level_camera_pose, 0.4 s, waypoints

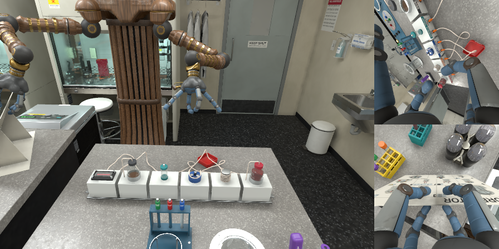R -890 459 1015, -44 87 -23, 23 35 91, 50, tips 0 -33 179, 34 0 179, 0 36 179, -36 0 179. L 41 475 1027, 3 82 -57, -33 54 77, 35, tips 0 28 163, 146 0 157, 0 -27 163, -145 0 158. Base. Camera 812, 1 47 88, 100 -2 0
R278615504456587477523535591050t500500500i500500500m500500500r500500500 L510619507503582443467554577035t500500500i500500500m500500500r500500500 B500500500

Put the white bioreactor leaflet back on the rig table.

R277616503456587477522535591034t500510500i491500500m500492500r508500500 L510619507503582443467555577035
